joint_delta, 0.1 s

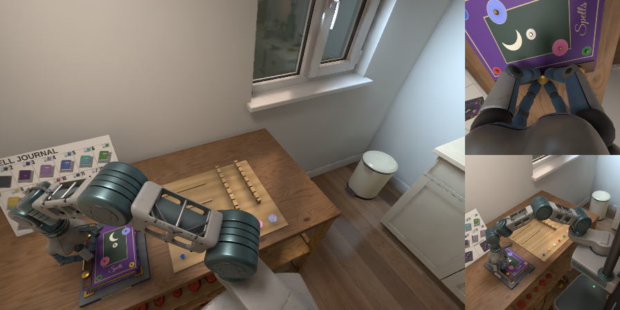R joints -22 -39 52 69 1 58 -65, 453 495 81, 1 0 -100, -58 81 -1, 17, tips 0 -18 158, 19 0 158, 0 18 158, -18 0 158. Torso joints 577. Base. Camera 18 136 794, 69 -24 -69, -33 -94 0

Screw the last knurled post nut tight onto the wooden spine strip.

R496508498504491500814486t500506498i491500496m500491496r508500496 B500500500
